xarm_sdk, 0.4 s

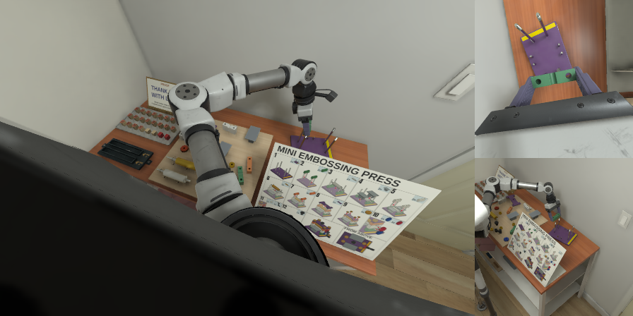R 786 -60 168, 4 -39 -92, -99 -10 0, 75. Base. Head 22 56. Camera 236 26 640, 52 21 -83, 37 -93 0
arm.set_servo_cartesian([786.3, -60.1, 168.4, -179.8, -23.1, -84.2])
arm.set_gripper_position(578)
base.move(0.0, 0.0, 0.0)
head.move(22.0, 56.0)

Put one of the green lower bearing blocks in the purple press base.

arm.set_servo_cartesian([800.2, -80.7, 164.7, -180.3, -24.7, -75.9])
arm.set_gripper_position(477)
base.move(0.1, -0.1, 0.0)
